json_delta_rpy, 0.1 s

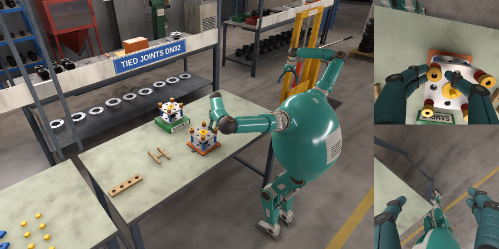R 367 -412 221, 0 0 -100, -66 -75 1, 121, tips 0 -70 145, 12 68 146, -12 68 147. L 378 376 143, 1 0 -100, -12 99 0, 31, tips 0 24 145, 12 -23 146, -12 -23 146. Base. Camera -565 1326 1111, 65 -50 -57, -63 -77 -5

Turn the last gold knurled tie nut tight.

{"right": {"grip": 0.95}, "left": {"position": {"x": -0.4, "y": -0.2, "z": 0.0}, "rotation": {"roll": 0.0, "pitch": -0.1, "yaw": 6.6}, "grip": 0.20, "index": {"index_x": 0.0, "index_y": -1.4, "index_z": 0.0}, "middle": {"middle_x": 0.0, "middle_y": 1.3, "middle_z": 0.0}}}
